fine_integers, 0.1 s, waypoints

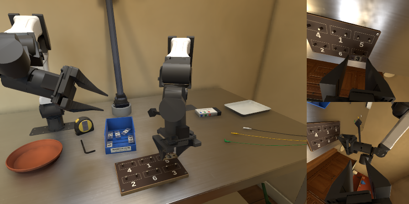R 406 -111 233, 23 92 -33, -43 40 81, 37. L 455 66 56, 21 -2 -98, -1 100 -3, 49. Camera 854 -127 407, -87 31 -38, 33 94 0
40570,-11067,23263,-3298,22238,14744,3714,45548,6552,5629,-209,29348,-376,4937

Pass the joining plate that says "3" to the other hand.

39829,-11342,22971,-3356,22437,14788,3714,45988,6635,5144,-51,29128,-260,4523
